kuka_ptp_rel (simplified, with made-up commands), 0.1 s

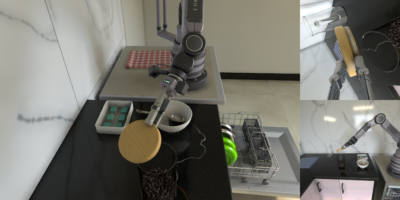R joints -45 44 91 -100 25 30, 506 384 1138, 79 20 -59, -57 -14 -81, 15. Camera 736 704 1494, -46 -65 -60, -79 61 -6

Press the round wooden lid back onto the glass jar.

PTP_REL {A1 -0.57, A2 0.34, A3 0.62, A4 -2.82, A5 -0.60, A6 2.65}
GRIP(1.8)
